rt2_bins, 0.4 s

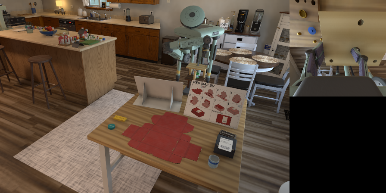R 359 341 293, 0 0 -100, 38 -92 0, 77. Base. Camera 1957 1320 927, -59 -66 -48, -75 66 2

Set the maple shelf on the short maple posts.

0 128 128 121 128 128 128 111 128 128 128
